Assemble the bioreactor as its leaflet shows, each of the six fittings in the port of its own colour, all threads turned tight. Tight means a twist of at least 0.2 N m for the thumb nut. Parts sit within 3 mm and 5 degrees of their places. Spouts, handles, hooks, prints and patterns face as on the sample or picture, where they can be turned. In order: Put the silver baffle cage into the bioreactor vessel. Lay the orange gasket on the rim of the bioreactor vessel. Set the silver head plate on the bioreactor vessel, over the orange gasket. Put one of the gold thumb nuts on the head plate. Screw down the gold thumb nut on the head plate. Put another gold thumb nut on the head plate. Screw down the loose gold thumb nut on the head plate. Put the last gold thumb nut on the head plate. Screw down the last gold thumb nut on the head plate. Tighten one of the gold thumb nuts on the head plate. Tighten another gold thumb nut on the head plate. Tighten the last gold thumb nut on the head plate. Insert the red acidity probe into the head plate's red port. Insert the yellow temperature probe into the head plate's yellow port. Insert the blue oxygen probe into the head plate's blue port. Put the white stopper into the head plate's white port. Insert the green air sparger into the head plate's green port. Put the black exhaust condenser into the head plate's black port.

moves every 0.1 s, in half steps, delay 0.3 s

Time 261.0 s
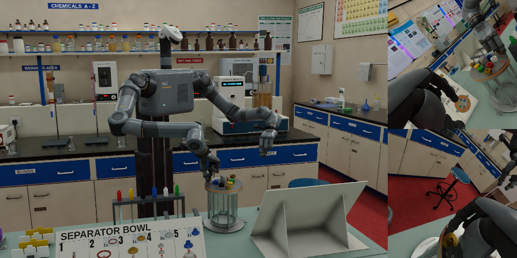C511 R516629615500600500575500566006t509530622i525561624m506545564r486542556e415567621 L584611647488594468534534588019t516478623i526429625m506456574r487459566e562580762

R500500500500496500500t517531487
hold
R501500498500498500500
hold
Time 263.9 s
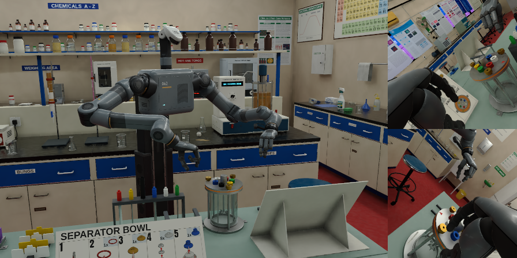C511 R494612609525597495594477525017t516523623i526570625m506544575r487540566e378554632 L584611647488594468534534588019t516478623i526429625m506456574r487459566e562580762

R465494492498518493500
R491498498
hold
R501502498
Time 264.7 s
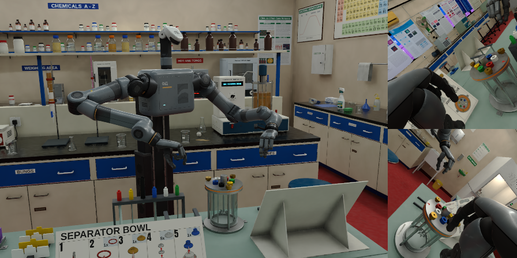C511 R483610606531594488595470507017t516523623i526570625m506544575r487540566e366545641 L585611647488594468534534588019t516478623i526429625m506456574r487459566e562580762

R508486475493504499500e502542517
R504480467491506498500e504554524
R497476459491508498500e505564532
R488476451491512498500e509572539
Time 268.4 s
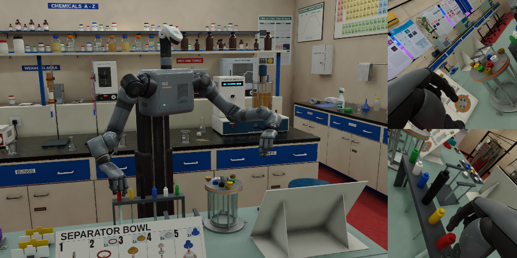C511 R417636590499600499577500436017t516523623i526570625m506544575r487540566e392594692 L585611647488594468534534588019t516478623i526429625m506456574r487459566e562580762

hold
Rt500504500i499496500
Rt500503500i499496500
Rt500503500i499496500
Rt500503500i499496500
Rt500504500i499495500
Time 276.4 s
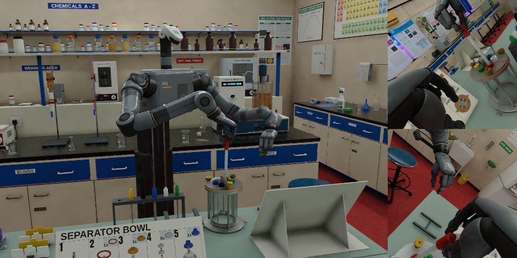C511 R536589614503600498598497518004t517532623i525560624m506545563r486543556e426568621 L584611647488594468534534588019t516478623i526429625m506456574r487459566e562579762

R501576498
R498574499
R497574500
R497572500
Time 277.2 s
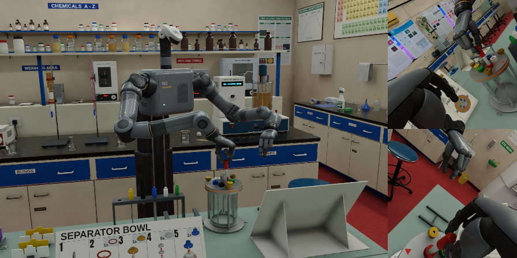C511 R535613614504600498598496518003t515533623i525560624m506545563r486543556e424576627 L584611647488594468534534588019t516478623i526429625m506456574r487459566e562580762

hold
Rt507519494
R497512500t507521493i498479491
R498518499t507522492i498478490
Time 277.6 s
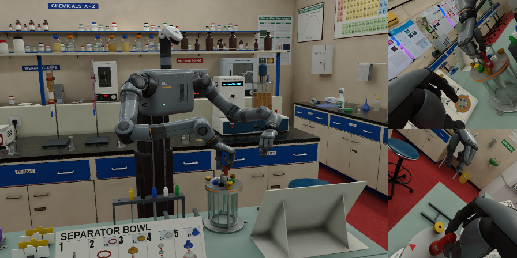C511 R535618614504600498598496518003t515532623i525560624m506545563r486543556e424577628 L584611647488594468534534588019t516478623i526429625m506456574r487459566e562580762

R498526499
R498532499
R498532499
R497524500
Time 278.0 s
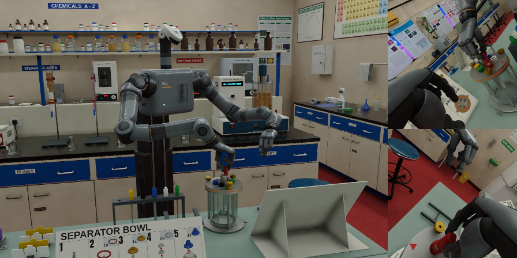C511 R535619614504600498598496518003t516532623i525560624m506545563r486543556e424577628 L584611647488594468534534588019t516478623i526429625m506456574r487459566e562580762

R497522500
hold
Rt504522492
R497520500
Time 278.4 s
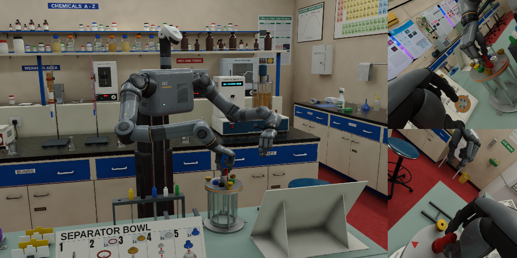C511 R535621614505600498598496518003t515532623i525559624m506545563r486543556e424578628 L584611647488594468534534588019t516478623i526429625m506456574r487459566e562579762

R498508499500500500500
R500496500
R500496500
R500496500
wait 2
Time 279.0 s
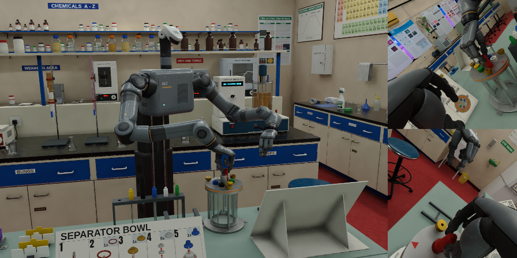C511 R535621614505600498598496518003t514532623i525559624m506545563r486543556e423578628 L585611647488594468534534588019t516478623i526429625m506456574r487459566e562580762

R500498500t505517494i499483493
R500500500t502506498i500494498
Rt500499500i500501500
Rt500499500i500501500
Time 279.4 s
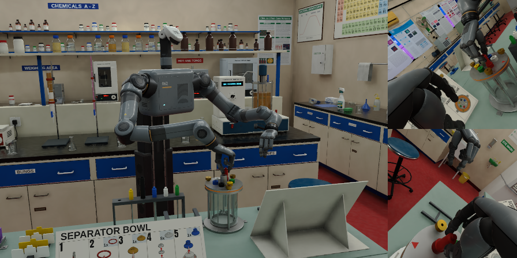C511 R535621614505600498598496518004t514532623i525559624m506545563r486543556e423578628 L585611647488594468534534588019t516478623i526429625m506456574r487459566e562580762

Rt500499500i500502500
Rt500498500i500502500
Rt500498500i500502500
hold
R500500500t502498500i500502500m500499504r500499504
Rm500498507r500497506
R500496500t502499501m500498507r500497507
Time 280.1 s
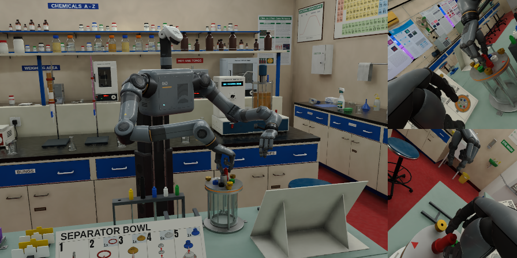C511 R535621614505600498598496518009t513528623i525563624m506545563r486543556e423578628 L585611647488594468534534588019t516478623i526429625m506456574r487459566e562580762

R500480500t502499501i500501501m500500506r500499506
R500464500m500501505r500500504
R499472502t501500500i500501500r500501503
Rr500500502
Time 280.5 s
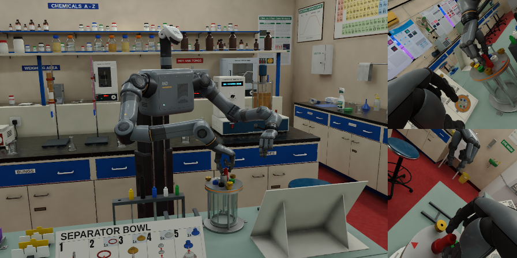C511 R535619614505600498598496518011t516527623i525565625m506543571r487540563e423577628 L585611647488594468534534588019t516478623i526429625m506456574r487459566e562580762

R500500500
hold
hold
hold
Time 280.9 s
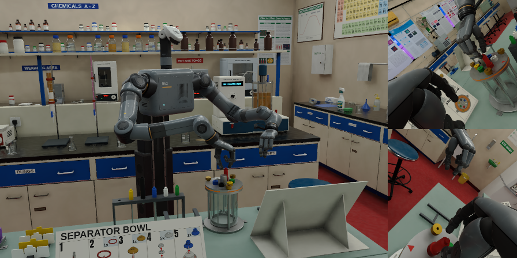C511 R535615614505600498598496518012t517527623i525566625m506544575r487540567e423576627 L584611647488594468534534588019t516478623i526429625m506456574r487459566e562580762

R499498502501500498500
R499494502503500497500
R494488501504502495500e494514513
R490480500508506491500e488526527
R483472496510510488500e481534536
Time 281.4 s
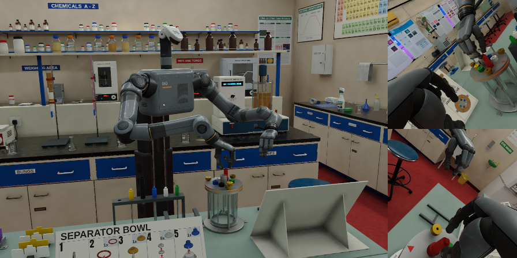C511 R535615614506600499598495518012t517527623i525566625m506544575r487540567e423576627 L585611647488594468534534588019t516478623i526429625m506456574r487459566e562580762

R470464489510514485500e476538545
R455464476511518483500e471544554
R438466462511522483500e466544563
R415470449510526485500e462542572
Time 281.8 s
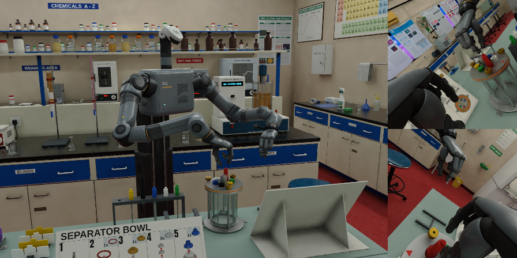C511 R532609613515599504598485511012t517527623i525566625m506544575r487540567e419583635 L585611647488594468534534588019t516478623i526429625m506456574r487459566e562579762

R391478441510532488500e460538581
R369488439508536491500e457534587
R351496439504538495500e456528588
R337504446502540501500e459520588
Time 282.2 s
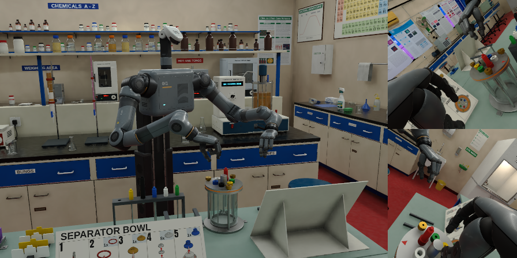C511 R514603603527596508596473490012t517527623i525566625m506544575r487540567e411592650 L585611647488594468534534588019t516478623i526429625m506456574r487459566e562579762

R331512460503540505500e460512586
R337514475502536510500e464504579
R351512486501532511500e471500570
R372508496501526511500e476498558
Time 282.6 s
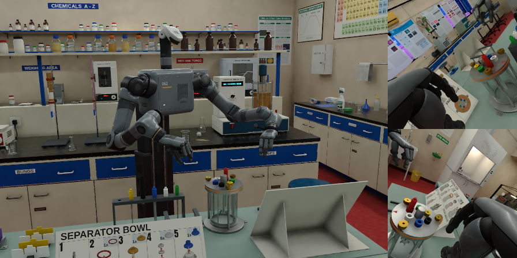C511 R480603592530595501588473462012t517527623i525566625m506544575r487540567e401597670 L584611647488594468534534588019t516478623i526429625m506456574r487459566e562580762

R399506500500520510500e482496544
R436504502499514507500e489496530
R469502500e494498513
R492500501500502503500
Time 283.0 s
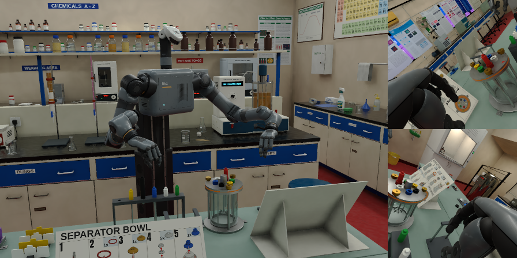C511 R451605591523597496580479444012t517527623i525566625m506544575r487540567e396597683 L584611647488594468534534588019t516478623i526429625m506456574r487459566e562580762

hold
hold
hold
R463526504502508510500t500496500i500504500
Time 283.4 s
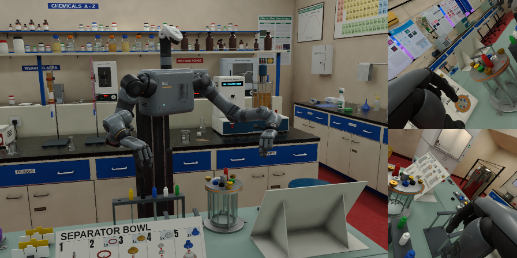C511 R447605591521598496579481442012t517527623i525566625m506544575r487540567e396596685 L585611647488594468534534588019t516478623i526429625m506456574r487459566e562580762

R430554510506516521500
R426574512508518522500
R443584510505514519500
R465588505504510517500
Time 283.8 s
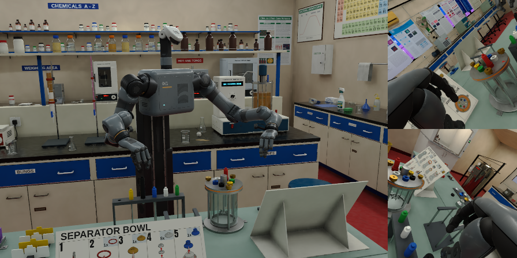C511 R439611592513599497577488437016t516524624i526569625m506544575r487540567e393595688 L585611647488594468534534588019t516478623i526429625m506456574r487459566e562580762

R485584503504508514500e486492514
R494566501e482490509
R497546500
R499524502499500502500
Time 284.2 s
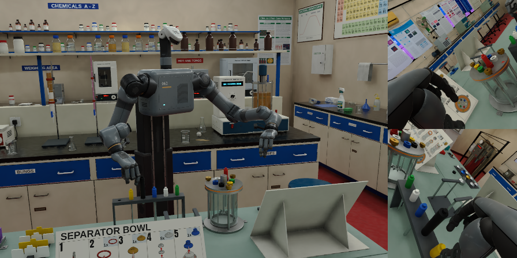C511 R430629594501600500572499430017t516523623i526570625m506544575r487540567e391594694 L585611647488594468534534588019t516478623i526429625m506456574r487459566e562580762

hold
hold
hold
hold
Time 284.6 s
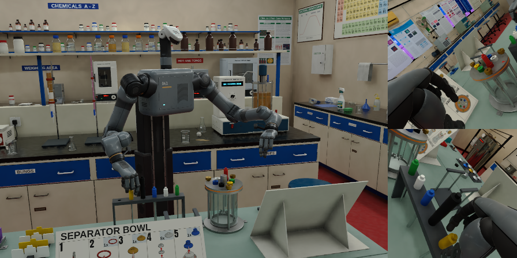C511 R430636594499600500571500430017t516523623i526570625m506544575r487540567e391593695 L584611647488594468534534588019t516478623i526429625m506456574r487459566e562579762

R499500494t501503500i500498500
R498500490t501504500
Rt501510498i499491498m500500498r500500498
Rt500504500i500496500m500500501r500501500
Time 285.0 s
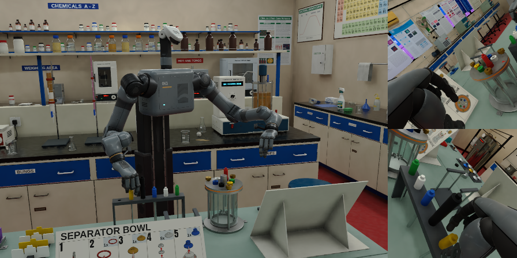C511 R430636594499600500571500430017t517523623i526570625m506544575r487540567e391593695 L585611647488594468534534588019t516478623i526429625m506456574r487459566e562579762

Rt500502500i500497500m500500501
Rt500500501i500499501r500500501
Rt500502501i500497501
Rt500503500i500496500
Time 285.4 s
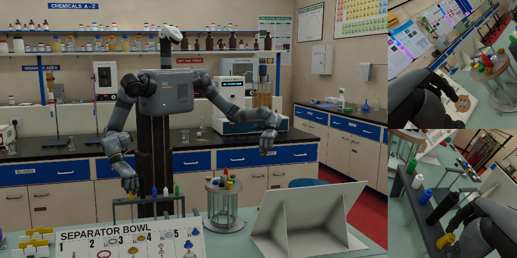C511 R430636593499600500571500430008t517530623i525564624m506544575r487541566e391594694 L585611647488594468534534588019t516478623i526429625m506456574r487459566e562579762

Rt500505500i500495500
Rt500504499i500496499
Rt501511497i499489496m500500498r500500498
Rt502518493i498482492m500500497r500500497
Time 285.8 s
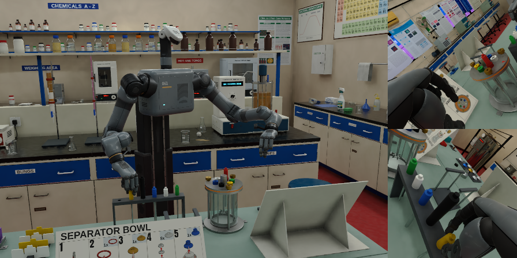C511 R430635593499600500571500430005t517531624i525561625m506544575r487540567e391593694 L585611647488594468534534588019t516478623i526429625m506456574r487459566e562579762

Rt503521492i499480491r500500497
Ri498480492m500500497r500500497
Rm500500497r500500497
Rm500500497r500500497
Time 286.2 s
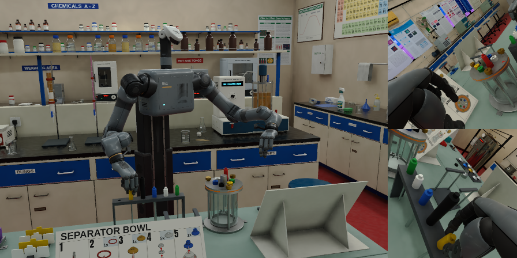C511 R430636593499600500571500430002t515533623i525559624m506544572r487540564e391594694 L585611647488594468534534588019t516478623i526429625m506456574r487459566e562579762

Rt506519493i498480491m500500497r500500497
hold
R498496499m500500497r500501497
R500478500
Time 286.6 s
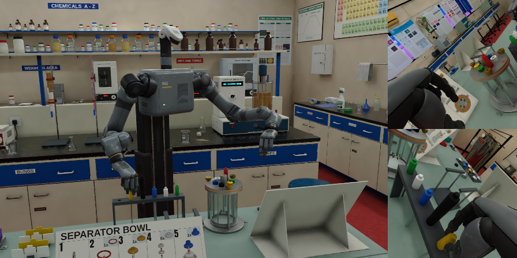C511 R430636593499600500571500430002t514533623i525560625m506544569r487540560e391594694 L585611647488594468534534588019t516478623i526429625m506456574r487459566e562579762

R500454500t506520493m500500497
R499426502t507520493m500500497r500501499
R499406502
R500398500
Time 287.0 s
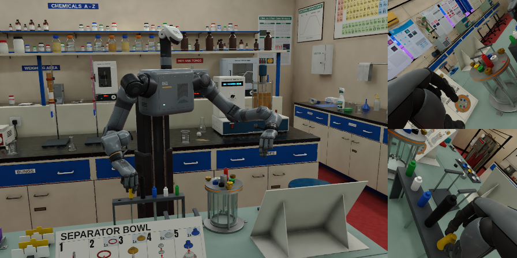C511 R430631593499600500571500430002t515533623i525559625m506544566r487541558e390593693 L585611647488594468534534588019t516478623i526429625m506456574r487459566e562579762

R498398499
R501414498
R507432495e501500462
R525446482500498500500e509502445
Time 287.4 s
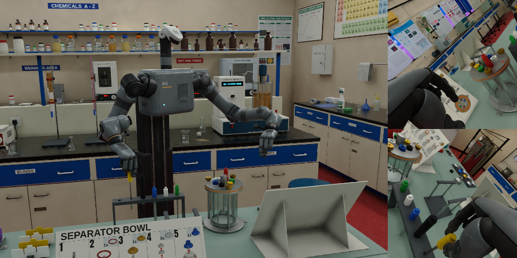C511 R430610593500600499571500430002t515533623i525559625m506544563r487542557e386591688 L585611647488594468534534588019t516478623i526429625m506456574r487459566e562579762

R548456467500494500500
R571464458500492500500
R584464455500490500500
R591468458500488500500
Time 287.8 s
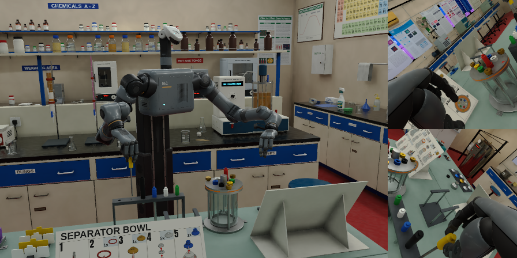C511 R433598590500600499572500431002t515533623i525559625m506544563r487542557e386591680 L584611647488594468534534588019t516478623i526429625m506456574r487459566e562579762

R595470464500488500500
R598472472498486499500
R599472478498486499500
R601476484498486499500
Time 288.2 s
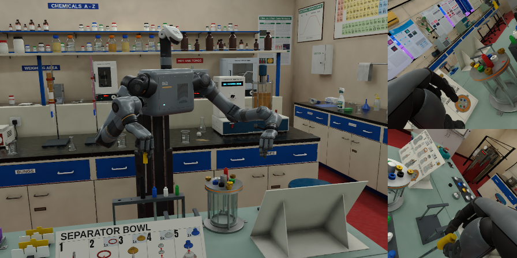C511 R452591581499600500577500437002t515533623i525559625m506544563r487542557e391590661 L584611647488594468534534588019t516478623i526429625m506456574r487459566e562579762

R601478490498484499500
R603480497500484497500t507520493m500501500r500501499
R604480505501484498500
R602482514500484500500e568486465
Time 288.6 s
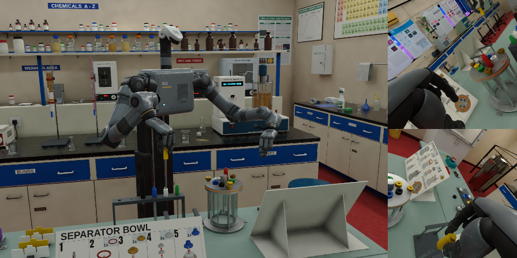C511 R476585576499600500585500447002t515533623i525559625m506544563r487542557e405586642 L584611647488594468534534588019t516478623i526429625m506456574r487459566e562579762

R603482520498484499500
R601484529498484499500
R599488534498486499500
R595492539500486497500
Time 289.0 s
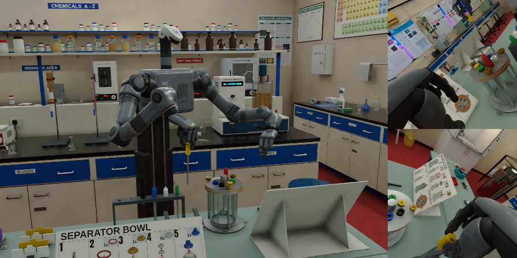C511 R499581578500600500590500457003t517533623i525559625m506545563r486543556e419582633 L585611647488594468534534588019t516478623i526429625m506456574r487459566e562579762

R594494546500486497500
R591498554500488500500
R585502557500490500500
R571510556498490499500
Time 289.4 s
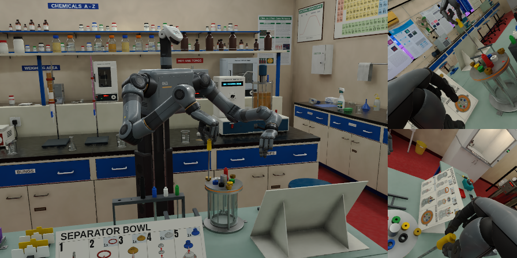C511 R520579586500600500594500467003t517533623i525559625m506545563r486543556e432579630 L585611647488594468534534588019t516478623i526429625m506456574r487459566e562579762

R553518546498492499500
R528526528501496498500
R511530512
R499522502
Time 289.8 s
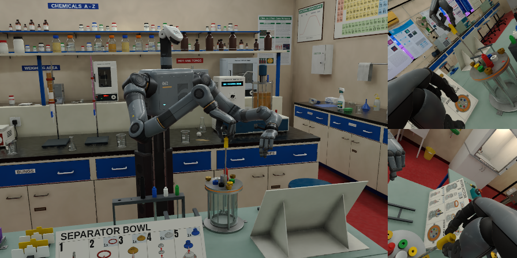C511 R535581596500600499596500473003t517533623i525559625m506545563r486543556e440578630 L585611647488594468534534588019t516478623i526429625m506456574r487459566e562579762

hold
hold
R502498501
hold
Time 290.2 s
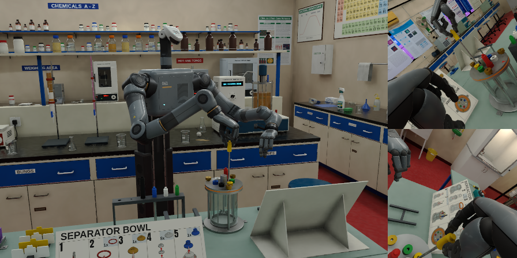C511 R537586598500600500597500474003t517533623i525559625m506545563r486543556e440580633 L584611647488594468534534588019t516478623i526429625m506456574r487459566e562579762

R504502498
R507504495
R509504495
R508504496
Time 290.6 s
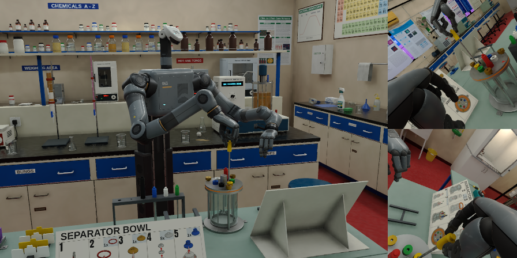C511 R537586599500600500597500474003t517533623i525559625m506545563r486543556e441580633 L585611647488594468534534588019t516478623i526429625m506456574r487459566e562579762

R507506498
R503508500
R500510500
R497512500
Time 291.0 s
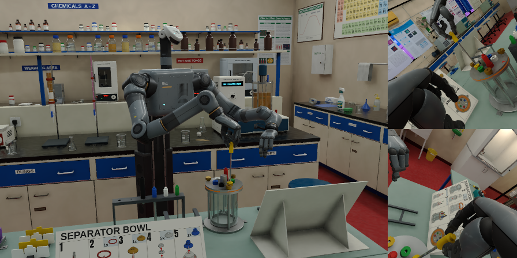C511 R539587597500600500597500474003t517533623i525559625m506545563r486543556e442579632 L585611647488594468534534588019t516478623i526429625m506456574r487459566e562579762

R497512500
R500516500
R501500498
hold
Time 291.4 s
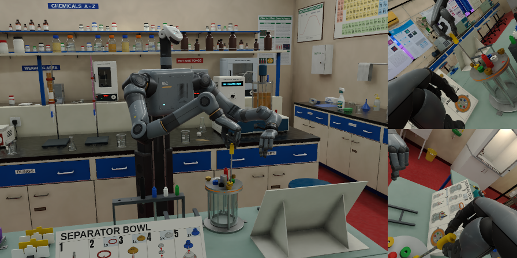C511 R539588598501600500597499474003t517533623i525559625m506545563r486543556e442580633 L584611647488594468534534588019t516478623i526429625m506456574r487459566e562579762

hold
hold
hold
hold
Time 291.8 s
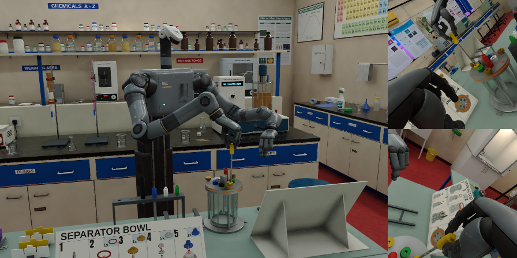C511 R540588597500600500597500474003t517533623i525559625m506545563r486543556e442579633 L585611647488594468534534588019t516478623i526429625m506456574r487459566e562579762

R498492499
R498486499
R500486500
hold
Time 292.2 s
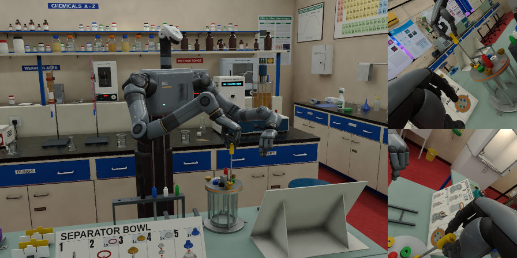C511 R539588598500600500597500474003t517533623i525559625m506545563r486543556e442579633 L584611647488594468534534588019t516478623i526429625m506456574r487459566e562579762

hold
hold
R500500500
R500504500
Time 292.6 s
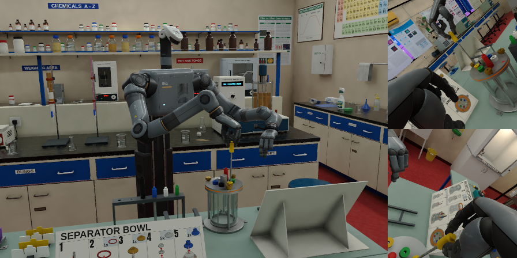C511 R539586598500600500597500474003t517533623i525559625m506545563r486543556e442579632 L585611647488594468534534588019t516478623i526429625m506456574r487459566e562579762

R499510502
R499512502
R499510502
R497510500
R500512500
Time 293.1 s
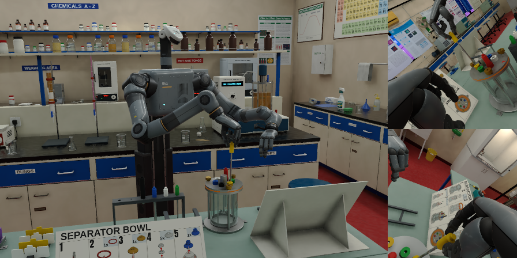C511 R539587598500600500597500474003t517533623i525559625m506545563r486543556e442579633 L585611647488594468534534588019t516478623i526429625m506456574r487459566e562579762

R500512500
R500510500
R500508500
hold
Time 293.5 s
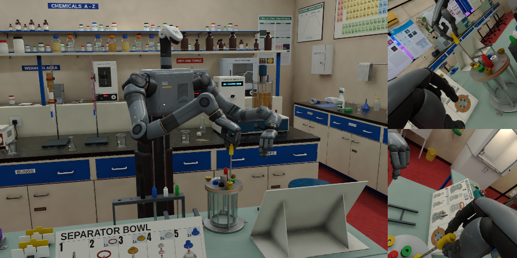C511 R539589598500600500597499474003t517533623i525559625m506545563r486543556e441580633 L584611647488594468534534588019t516478623i526429625m506456574r487459566e562579762

hold
hold
R494520501498500496500
R489536501498500493500
R489554501499500494500
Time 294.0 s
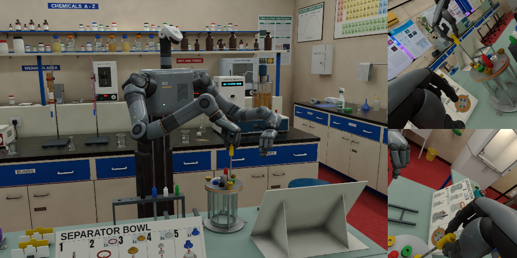C511 R539590598501600500597499474003t517533623i525559625m506545563r486543556e441580633 L584611647488594468534534588019t516478623i526429625m506456574r487459566e562579762

R496566499
R498574499t507520493
R500576500
R500578500
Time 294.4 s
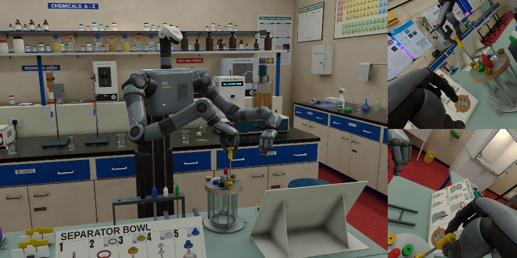C511 R538597598505600498597495475003t517533623i525560625m506545563r486543556e436584637 L584611647488594468534534588019t516478623i526429625m506456574r487459566e562579762

R498574499
R498566499
R498554499
R498536499
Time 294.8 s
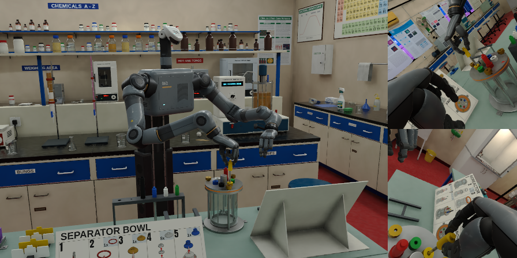C511 R538610598505600499597495475003t518533623i525560625m506545563r486543556e434587640 L584611647488594468534534588019t516478623i526429625m506456574r487459566e562579762

hold
hold
hold
R500516500t504522492i498478490
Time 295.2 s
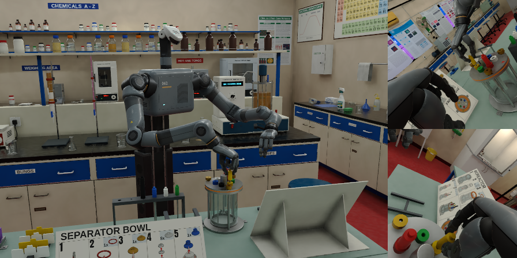C511 R538618598505600499597495475003t518533623i525560625m506545563r486543556e434588642 L584611647488594468534534588019t516478623i526429625m506456574r487459566e562579762

R500524500t505524491i498476489
R500528500
R500526500
R500520500
